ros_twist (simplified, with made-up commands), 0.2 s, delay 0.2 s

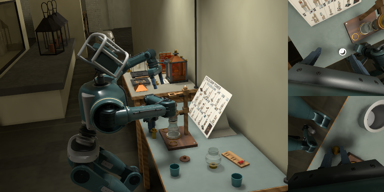R 310 120 27, 0 0 -100, 69 72 0, 25. L 400 277 269, 20 -15 -97, -61 -79 0, 92. Base. Camera 49 -1575 897, 12 93 -35, 99 -16 -7

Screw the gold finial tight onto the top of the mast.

right_twist: {linear: {x: -0.031, y: -0.017, z: 0.191}, angular: {x: 0.00, y: 0.00, z: 0.00}}
right_gripper: {position: 0.000}
left_twist: {linear: {x: 0.000, y: 0.000, z: 0.000}, angular: {x: 0.00, y: 0.00, z: 0.00}}
left_gripper: {position: 0.092}
cmd_vel: {linear: {x: 0.000, y: 0.000}, angular: {z: 0.00}}
